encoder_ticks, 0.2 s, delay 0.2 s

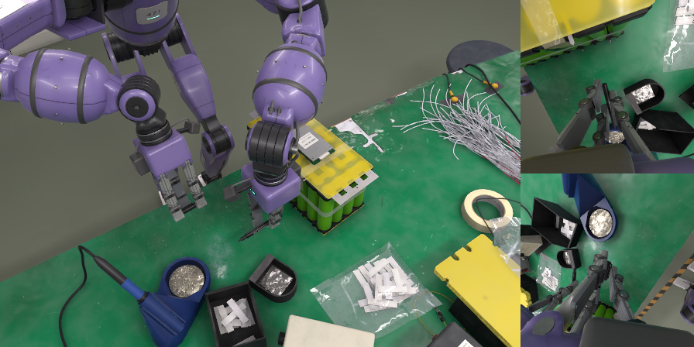R joints 131 75 -97 114 -100 63 -27, 643 -130 139, 36 6 -93, -92 -14 -37, 11. L joints 125 39 -90 56 104 -84 142, 734 22 101, -5 0 -100, 99 15 -5, 9. Torso joints 316. Camera 1231 -202 954, -57 24 -79, 44 90 -5
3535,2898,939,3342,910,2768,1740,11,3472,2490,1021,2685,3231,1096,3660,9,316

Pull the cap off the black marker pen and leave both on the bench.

3489,2853,901,3237,1061,2800,1609,7,3424,2454,988,2650,3204,1181,3651,0,316
